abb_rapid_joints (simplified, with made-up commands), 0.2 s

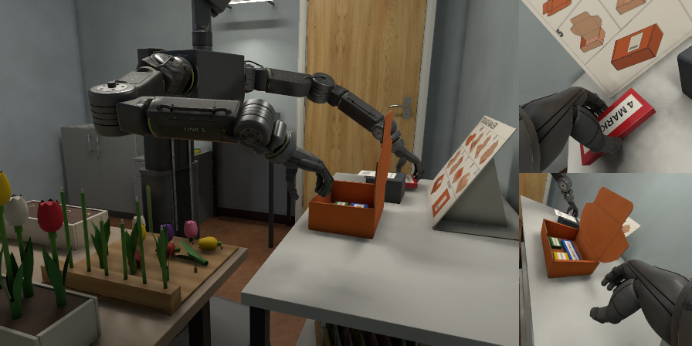R joints 54 67 -58 89 112 -52 -38, 539 -301 193, 0 25 -97, 70 70 17, 40, tips 13 13 105, 18 66 105, 3 66 105, -11 66 102, -23 68 91. L joints 85 46 -120 59 77 -27 43, 653 411 81, 0 0 -100, -98 -21 0, 46, tips 13 -9 104, 18 -67 105, 3 -67 105, -11 -67 102, -23 -63 92. Torso joints 728. Base. Camera 819 -1019 413, -47 85 -23, 88 48 0
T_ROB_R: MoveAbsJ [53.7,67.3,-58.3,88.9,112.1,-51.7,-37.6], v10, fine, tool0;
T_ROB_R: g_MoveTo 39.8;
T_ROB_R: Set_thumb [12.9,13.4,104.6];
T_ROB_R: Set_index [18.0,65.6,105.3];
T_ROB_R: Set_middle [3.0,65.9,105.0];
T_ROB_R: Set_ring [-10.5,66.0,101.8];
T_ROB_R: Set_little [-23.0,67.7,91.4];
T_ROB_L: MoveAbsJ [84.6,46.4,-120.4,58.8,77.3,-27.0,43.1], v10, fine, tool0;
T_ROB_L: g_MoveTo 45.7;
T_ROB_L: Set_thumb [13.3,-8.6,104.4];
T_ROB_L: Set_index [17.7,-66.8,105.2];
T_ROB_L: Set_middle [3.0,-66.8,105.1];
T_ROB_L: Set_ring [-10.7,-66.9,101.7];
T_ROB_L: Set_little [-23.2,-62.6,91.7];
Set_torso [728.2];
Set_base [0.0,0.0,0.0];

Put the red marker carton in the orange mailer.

T_ROB_R: g_MoveTo 39.5;
T_ROB_R: Set_thumb [12.1,13.6,104.6];
T_ROB_R: Set_middle [3.0,66.0,105.0];
T_ROB_R: Set_little [-23.6,67.3,91.7];
T_ROB_L: MoveAbsJ [90.6,48.5,-122.3,64.1,77.5,-30.9,43.8], v150, fine, tool0;
T_ROB_L: g_MoveTo 31.2;
T_ROB_L: Set_thumb [13.2,-24.7,102.6];
T_ROB_L: Set_index [17.5,-57.6,104.2];
T_ROB_L: Set_middle [3.1,-60.8,104.1];
T_ROB_L: Set_ring [-10.6,-64.8,101.4];
T_ROB_L: Set_little [-23.2,-62.4,91.7];
